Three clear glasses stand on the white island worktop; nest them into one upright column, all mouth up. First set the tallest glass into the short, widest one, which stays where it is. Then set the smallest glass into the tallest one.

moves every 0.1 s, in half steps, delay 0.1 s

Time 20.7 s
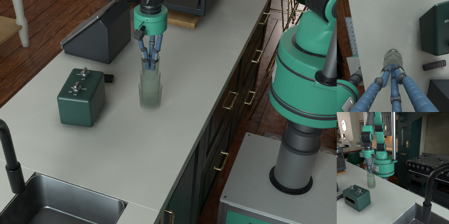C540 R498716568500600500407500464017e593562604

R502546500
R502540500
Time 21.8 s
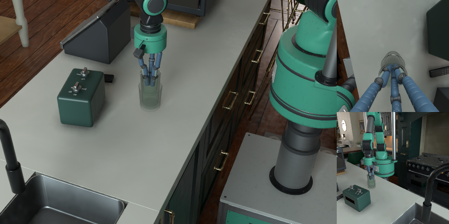C540 R498730568500600500407500464017e586567602

R502508500
R502512500
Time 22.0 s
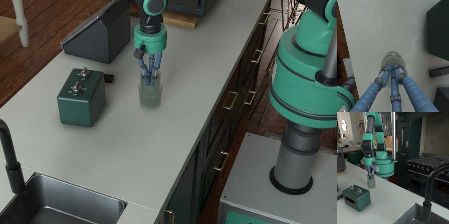C540 R498730568500600500407500464017e586568602

R504512500
R504510500
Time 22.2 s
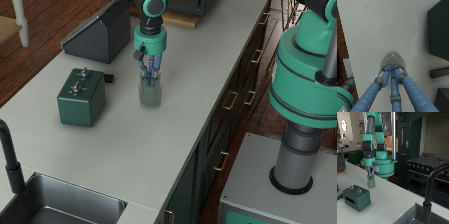C540 R498732568500600500407500464017e585568601

R502510500
R502510500
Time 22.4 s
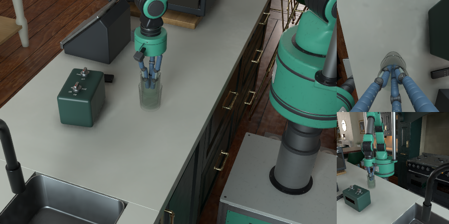C540 R498733568500600500407500464017e585568601

R502512500
R502512500
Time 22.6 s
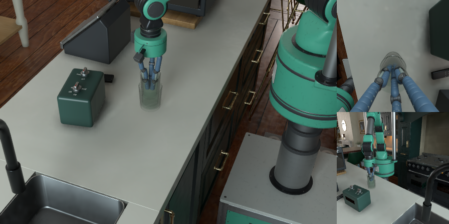C540 R498734568500600500407500464017e584569601

R502512500
R502512500
